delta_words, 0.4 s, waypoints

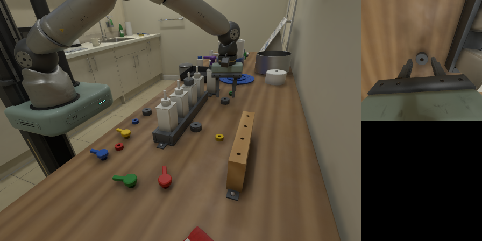R 163 290 715, 0 100 -1, -98 0 21, 50. Base. Camera 330, -3 49 87, 100 7 0

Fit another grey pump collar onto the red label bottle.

R down 3 away 1 tipaway 0 B500500500
